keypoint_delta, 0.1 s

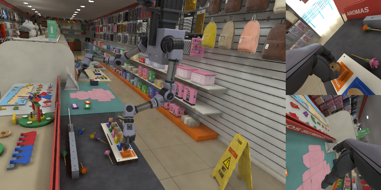R -593 417 1981, 16 82 55, -86 -16 48, 96, tips 15 -12 123, 26 105 124, 5 106 125, -16 106 122, -40 102 103. L -56 648 1051, 1 100 0, -11 0 99, 25, tips 15 -26 124, 22 -65 125, 5 -67 125, -12 -43 56, -28 -40 51. Base. Camera 745, 2 28 96, 100 -8 0

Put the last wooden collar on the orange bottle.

R500500500499499500499499500 L501502502515500482482500516t502480494i500508498m500511496r500500500l500500500 B500500500
